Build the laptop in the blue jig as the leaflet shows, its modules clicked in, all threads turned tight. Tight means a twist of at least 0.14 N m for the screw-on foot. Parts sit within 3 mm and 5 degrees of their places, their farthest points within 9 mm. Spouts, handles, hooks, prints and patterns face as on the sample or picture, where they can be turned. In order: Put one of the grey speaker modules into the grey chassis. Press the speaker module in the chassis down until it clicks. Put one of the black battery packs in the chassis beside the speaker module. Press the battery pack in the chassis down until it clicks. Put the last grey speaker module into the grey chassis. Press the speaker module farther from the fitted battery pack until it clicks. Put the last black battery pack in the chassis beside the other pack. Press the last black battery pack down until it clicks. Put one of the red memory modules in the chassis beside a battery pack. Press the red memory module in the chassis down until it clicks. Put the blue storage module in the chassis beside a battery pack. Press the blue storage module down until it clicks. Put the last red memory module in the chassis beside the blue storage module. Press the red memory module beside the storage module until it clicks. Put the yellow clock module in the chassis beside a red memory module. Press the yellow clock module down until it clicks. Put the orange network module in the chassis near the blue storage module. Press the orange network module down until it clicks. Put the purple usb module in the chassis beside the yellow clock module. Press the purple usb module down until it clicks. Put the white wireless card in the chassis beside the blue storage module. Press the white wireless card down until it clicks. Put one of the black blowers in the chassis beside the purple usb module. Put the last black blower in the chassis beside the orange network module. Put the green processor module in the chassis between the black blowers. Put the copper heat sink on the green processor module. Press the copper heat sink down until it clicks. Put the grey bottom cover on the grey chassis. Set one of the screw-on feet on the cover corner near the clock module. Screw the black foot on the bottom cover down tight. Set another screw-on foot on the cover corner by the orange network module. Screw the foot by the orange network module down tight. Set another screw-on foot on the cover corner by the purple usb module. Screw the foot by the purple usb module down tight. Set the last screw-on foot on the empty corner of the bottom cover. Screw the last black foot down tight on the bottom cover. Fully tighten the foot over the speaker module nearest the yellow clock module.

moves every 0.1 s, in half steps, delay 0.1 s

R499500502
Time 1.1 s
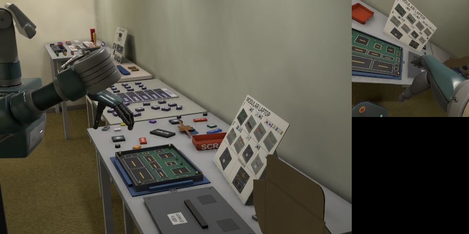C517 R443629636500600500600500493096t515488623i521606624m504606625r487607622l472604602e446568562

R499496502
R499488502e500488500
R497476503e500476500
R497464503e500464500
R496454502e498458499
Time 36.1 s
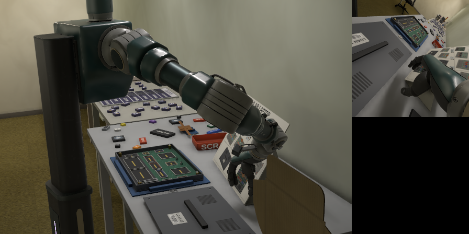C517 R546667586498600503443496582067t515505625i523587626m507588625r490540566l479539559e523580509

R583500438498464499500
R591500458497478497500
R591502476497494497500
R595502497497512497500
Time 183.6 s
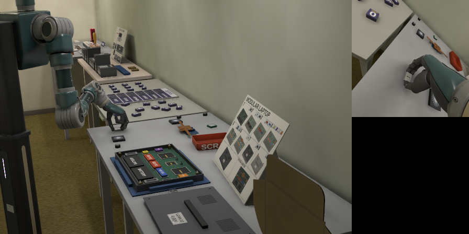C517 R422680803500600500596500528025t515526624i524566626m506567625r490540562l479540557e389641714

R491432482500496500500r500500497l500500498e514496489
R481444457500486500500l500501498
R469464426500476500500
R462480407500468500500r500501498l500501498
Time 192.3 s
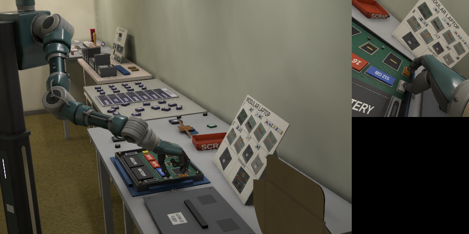C517 R493673645516598506593483533036t515521625i523573626m507572626r490540566l479539559e392615669

R497518503
R497524503
R499530504
R499532504
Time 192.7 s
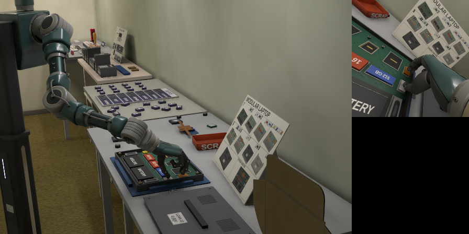C517 R493673645516599505593483533036t515522624i523573626m507572626r490540566l479539559e393615670

R499534504t499500501
hold
R497534503501498498500
hold
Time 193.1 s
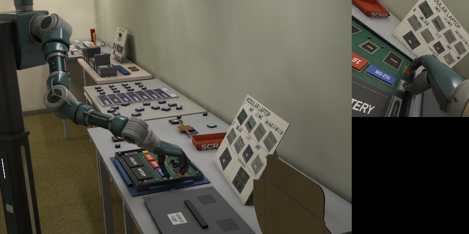C517 R493674645515599505593484534036t515522624i523573626m507572626r490540566l479539559e394615670

hold
R500526503
R500516503
R500506503
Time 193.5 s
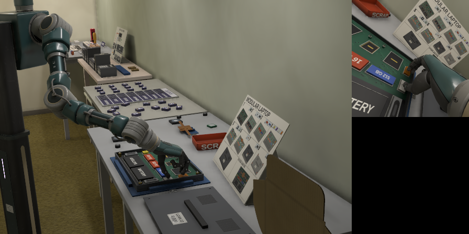C517 R493673645515599505593485534036t516521624i523573626m507572626r490540566l479539559e395614669

R496494505t498497501i501503500m500503500
R492476514t498491501i501508500m500509500
R486462527t498483500i500514500m500514500
R469458555t500486499i500512499m500513499
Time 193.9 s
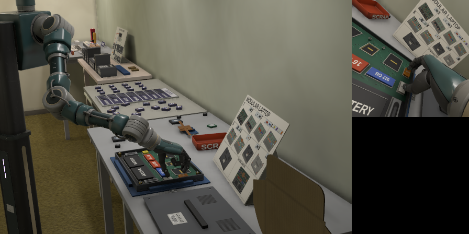C517 R493670647516599506592483534052t514513626i524580626m507580626r490540566l479539559e390615669

R455468582t501493499i500508500
R447482601i500503500
R447492607
R449498608
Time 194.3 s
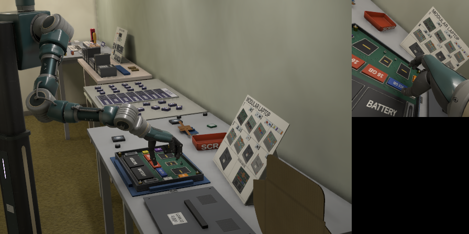C517 R482666665516598506592483534068t515505625i524588626m507588625r490540566l479539559e373618672

R446500608
R446500608
R446500608500496500500
R449500605499480502500
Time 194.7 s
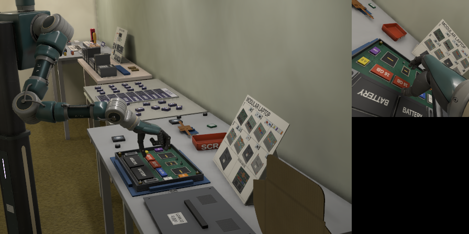C517 R471666686516598506592483534068t515505625i524588626m507588625r490540566l479539559e359621679

R450500603499462504500
R451500602498450506500
R450500603498444506500
R450500603498440506500e514486476
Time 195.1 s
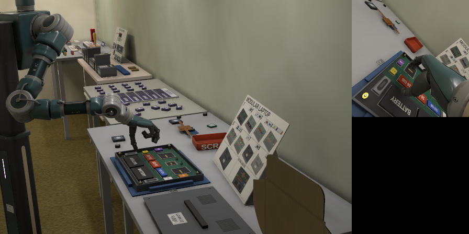C517 R460666706511599508578486561068t515505625i524588626m507588625r490540566l479539559e356618677

R450498603496440505500e525490479
R450500603495440506500e532494480
R451500605493442505500
R451500605495442503500
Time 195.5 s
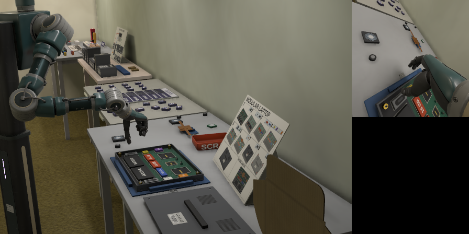C517 R449666727505600507548491587068t515505625i524588626m507588625r490540566l479539559e361617673

R450498606495442503500
R449500605495442503500
R449500605495442503500
R449502605494442501500e582522513
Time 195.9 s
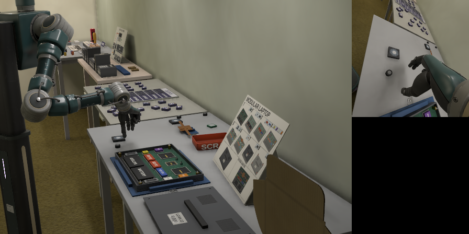C517 R438666747501600504509496599068t515505625i524588626m507588625r490540566l479539559e374618672

R450506603494444501500e585526525
R454514592496452499500e572528532
R464522574497464500500
R476526545499480502500
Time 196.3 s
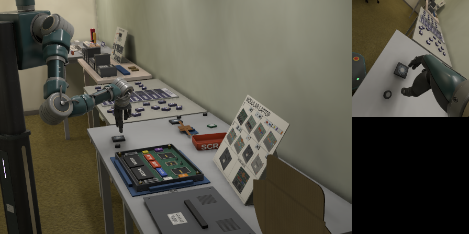C517 R429669765501600500476500597068t515505625i524588626m507588625r490540566l479539559e388623678

R487524523
R494514508
hold
hold
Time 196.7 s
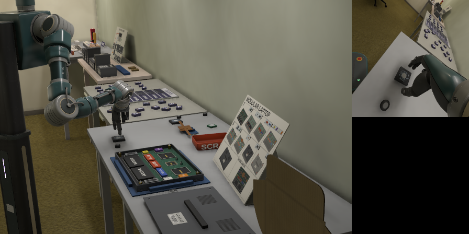C517 R428672767500600500473500596068t515505625i524588626m507588625r490540566l479539559e390625680

hold
hold
hold
R498502499
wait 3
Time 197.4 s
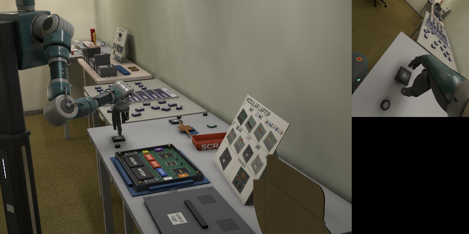C517 R428672767500600500473500596068t515505625i524588626m507588625r490540566l479539559e389625679

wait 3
R497508507
R495518516
R492530519
R493538518t500502500i500498500m500497501
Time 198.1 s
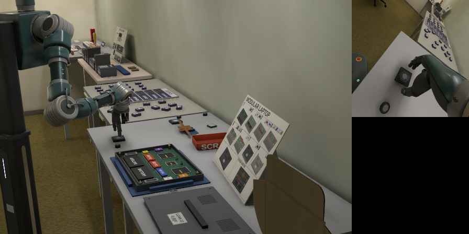C517 R427675769500600500473500596068t515505625i524588626m507588625r490540566l479539559e389626681

R496538512t500505500i500496500m500495501
R496530505i500496500
R497518500t500504500i500496500m500495500
Rt500504500i500495500m500494500
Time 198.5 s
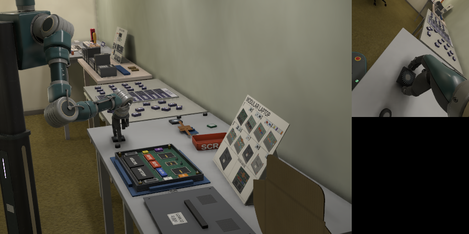C517 R427681771500600500473500596058t515510625i524584626m507583626r490540566l479539559e388627683

R500502500t500504500i500495500
R500502500t500504500i500495500m500494500
Rt500499500i500495500m500494500
Ri500500499m499497500
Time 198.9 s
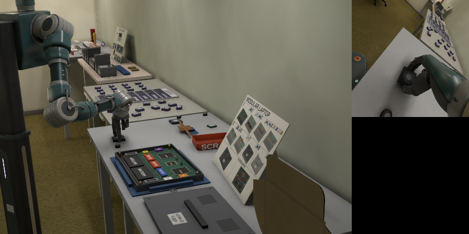C517 R427681771500600500473499596052t515512625i524579626m507579626r490540566l479539559e389627683

Rt500505500i500499500m499498499r500500499
Rt501511499i500498500m499498499r500500497l500500498
Rt501511499i500496500m500497499
R499494502m500496499r500500497l501500497
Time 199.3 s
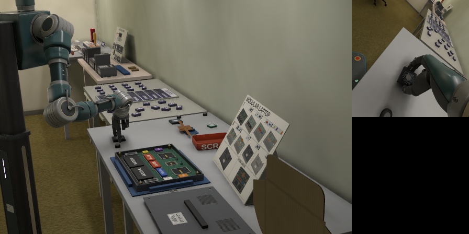C517 R427682770500600500473500596051t515513624i524579626m506579625r490540564l479539558e389627683

R499482502i499494499m500495499r500500497
R500460500t500509499r500500497l501500498e502496494
R502434494r500500497l500500498e509490489
R519428477r500500497l500500498e518480478
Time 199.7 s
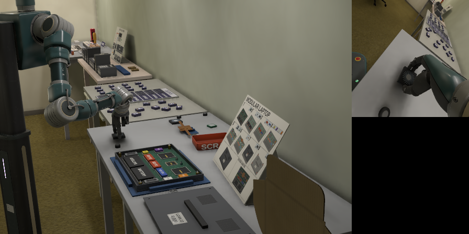C517 R427674770500600500473500596050t515513624i523578625m506578625r490540561l479539555e389626682

R544442446500498500500e526468464
R564466421r500501497l500501498e525462459
R572486411500498500500e521462461
R572494411500496500500e521466468
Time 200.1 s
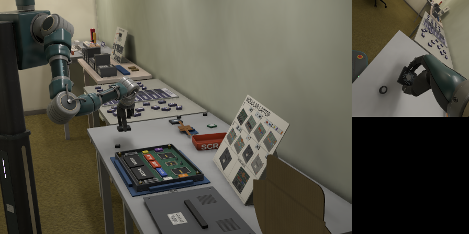C517 R439666757500600500472500596050t515513624i523578625m506578625r490540558l479540553e394620674

R572498411r499501499l500501498e521472474
R572500411498496499500
R572500411
R572500411498496499500r500502499l500501499
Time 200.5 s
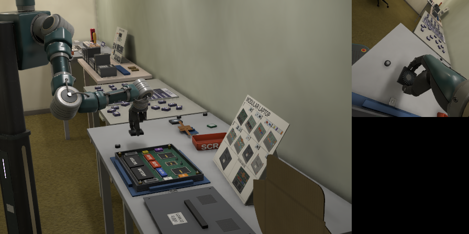C517 R454666739500600500469500595050t515513624i523578625m506578625r490541557l478541551e398614670

R572500411
R570500413500498500500
R570500413500498500500
R570502413498496499500
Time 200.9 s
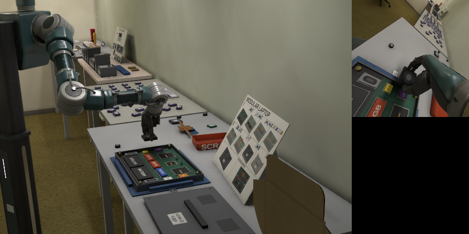C517 R469666721500600501468499595050t515513624i523578625m506578625r490543556l478542551e405610668

R569506414498496499500
R559518427
R541536449
R521542471
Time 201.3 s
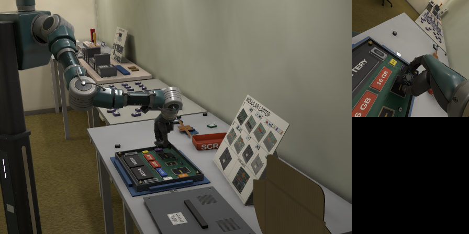C517 R481670706500600501466499594050t515513624i523578625m506578625r490543556l478542551e414607670

R508536491
R498522499
R497510503
hold
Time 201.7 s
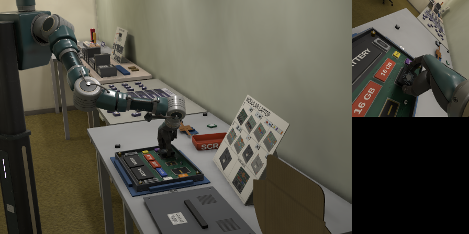C517 R483675704500600500466500594050t515513624i523578625m506578625r490543556l478542551e416608672

hold
hold
hold
R497498500500498500500
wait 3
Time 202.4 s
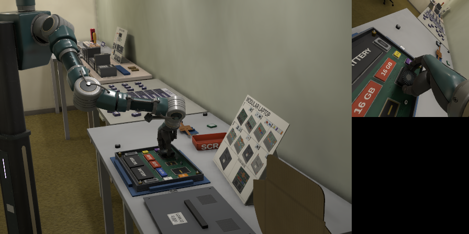C517 R483675704500600500465500594050t515513624i523578625m506578625r490543556l478542551e416608672

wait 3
R497502500
R497506500
R497508500
R499508502
R499506502
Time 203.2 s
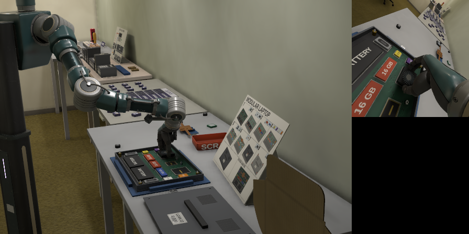C517 R483677704500600500465500594050t515513624i523578625m506578625r490543556l478542551e416609673

R499506502t500507500i500497500m500497500
Rt500502500i500499500m500499500
Rt500499500i500501500m500501500
Rt500499500i500501500m500501500
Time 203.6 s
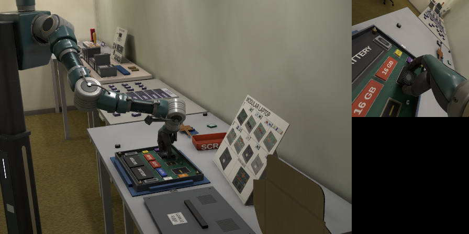C517 R483677704500600500465500594054t515511624i524580625m506580625r490543556l478542551e416609673

Rt500498500i500502500m500502500
Rt500498500i500503500m500503500
Rt500497500i500503500m500503500
Rt500497500
Rt500497500
Rm500501500
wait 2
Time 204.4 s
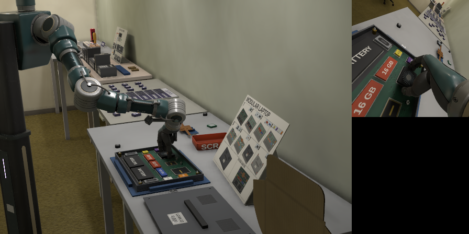C517 R483677704500600500465500594061t514507624i524582625m506583625r490543556l478542551e416609673

R497496500m500501500
R497490500
R499482502t500501500i500501500m500501500r500499502l500499501
R499476502t500502500r500498504l501497503
R499474502r500499503l500499504
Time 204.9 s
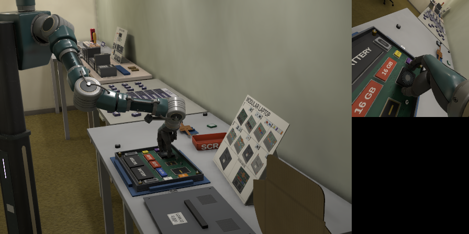C517 R483675704500600500465500594061t514507624i524583625m506584625r490542558l478541552e416608672

R497482500i500501500r500499506l501498504
Rl501499506
Rr500500504
R499498502t500501500r500500502
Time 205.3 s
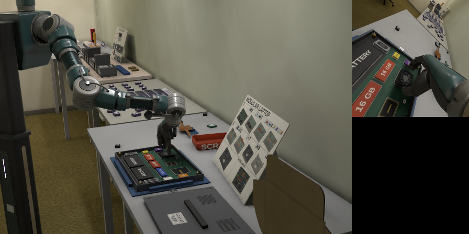C517 R482672704500600500465500594060t515509624i524584625m506584625r490541564l479539558e416608671

Rr500500502
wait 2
R501488506t500497500i500504500m500504500
R504478514500504500500
R515470538500510500500
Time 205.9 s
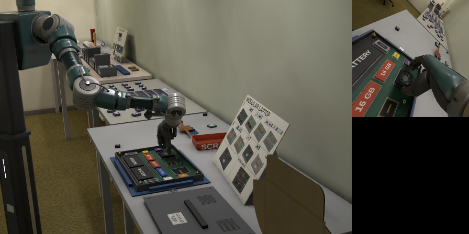C517 R483671705500600500465500594063t515508624i524586625m506586625r490541565l479539559e416607671

R527472563500518500500
R536478586500528500500
R542486598500536500500
R544494605500540500500
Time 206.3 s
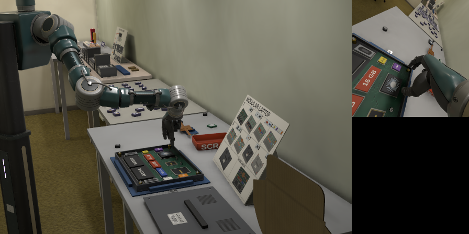C517 R488666718500600500480500598066t515506624i524588625m506588625r490541565l479539559e419610675

R545498606500540500500e528516538
R543500606500542500500
R540498607500542500500
R533498609501540498500
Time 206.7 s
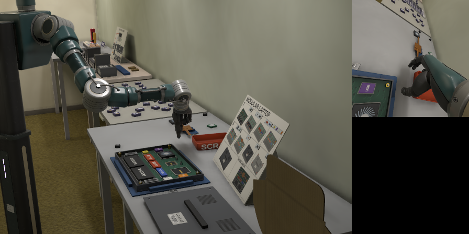C517 R497666739499600500508500600066t515506624i524588625m506588625r490541565l479539559e425613683

R526498611500540497500
R518498612498540499500
R509498613500542500500
R501500614501542498500
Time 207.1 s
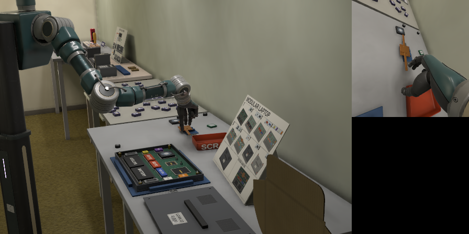C517 R503666761500600499536501593066t515506624i524588625m506588625r490541565l479539559e429618694

R492500615501542498500
R484500613500540500500e495542583
R478498613500540500500e487544592
R469498611500540500500
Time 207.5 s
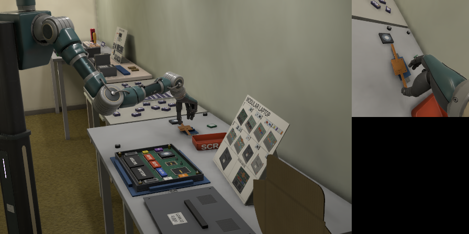C517 R501666784500600500561501579066t515506624i524588625m506588625r490541565l479539559e428626710

R463498609500542500500
R460498607500542500500
R459500605498540499500
R460502604498540499500
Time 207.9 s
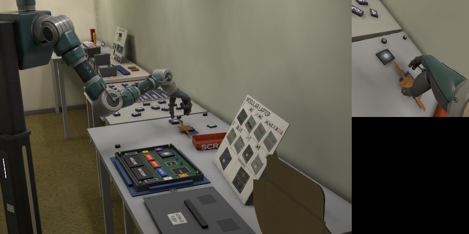C517 R495666806499600500581500559066t515506624i524588625m506588625r490541565l479539559e422632731

R460506601498538499500
R465514588498528499500
R472520567498518499500e489494561
R484524539e504492527
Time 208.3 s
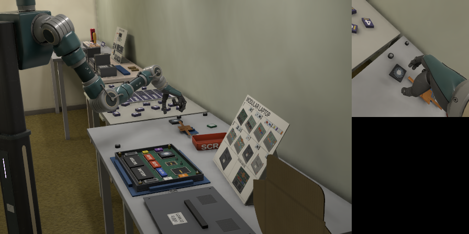C517 R487668825500600500592500539066t515506624i524588625m506588625r490541565l479539559e417633749

R492520517501504498500e511494506
R496514502e507496498
Re504498498
R497498500
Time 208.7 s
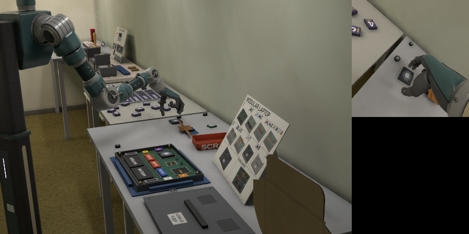C517 R486672828500600500593500536066t515506624i524588625m506588625r490541565l479539559e418632749

R497498500
hold
hold
hold
R497498497
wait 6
R507506498500502500500
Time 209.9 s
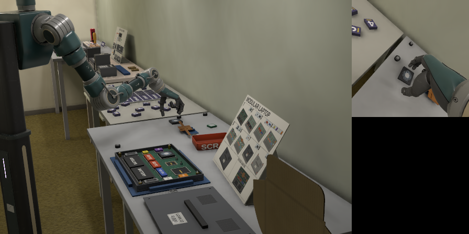C517 R486672828500600500593500536066t515506624i524588625m506588625r490541565l479539559e418632749

R518516497
R525530497500502500500
R522536498500502500500t500503500i500497500m500497500
R513534497t500505500i500495500m500495500
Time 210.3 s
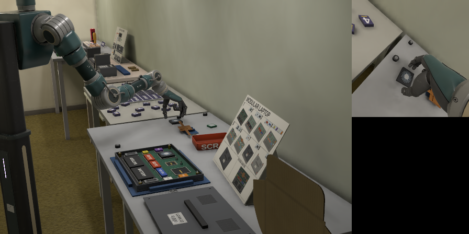C517 R491677828500600500594500535066t515507624i524587625m506587625r490541565l479539559e420631750

R503528497i500495500m500495500
R497516500t500505500i500495500m500495500
Rt500504500i500495500m500495500
R497500500t500504500i500495500m500495500
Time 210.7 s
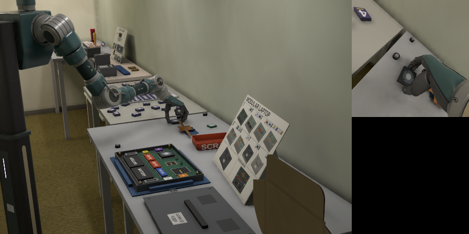C517 R492681828500600500594500534054t515512624i524581625m506581625r490541565l479539559e420631751

Rt500504500i500495500m500495500
Rt500499500i500501500m500495500
Rt501504500i500499500m500499500
Rt501509499i500497499m500497499r500500498l500501498
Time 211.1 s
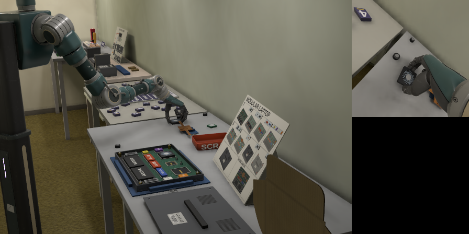C517 R492681828500600500594500534053t515512624i524580625m506579626r490541565l479539559e420631751

Rt501510499i500495500r500500497l501500497
Rt500510499m500496499
R496494499i499495500m500495499r500500497l501500497
R497484497r500500497
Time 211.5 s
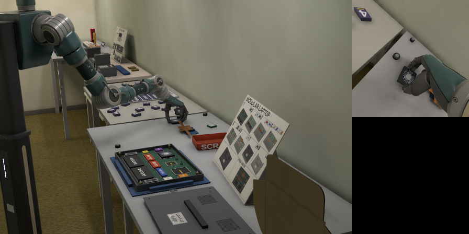C517 R491681828500600500594500534051t515514624i524579626m507580625r490541562l479539556e420631751

R498460499l500500498
R499434494r500500497l500500498
R496426473
R490440436
